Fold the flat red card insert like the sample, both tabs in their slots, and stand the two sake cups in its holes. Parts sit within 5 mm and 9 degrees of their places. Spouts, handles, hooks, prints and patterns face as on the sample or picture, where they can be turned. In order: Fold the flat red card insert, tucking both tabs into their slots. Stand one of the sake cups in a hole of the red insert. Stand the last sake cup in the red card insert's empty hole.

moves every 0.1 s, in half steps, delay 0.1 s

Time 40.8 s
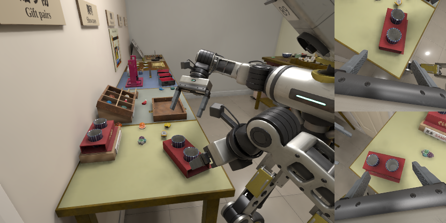C526 R514572390460575447420500560100e559548485 L527583342472577558589500545103e584572261

done
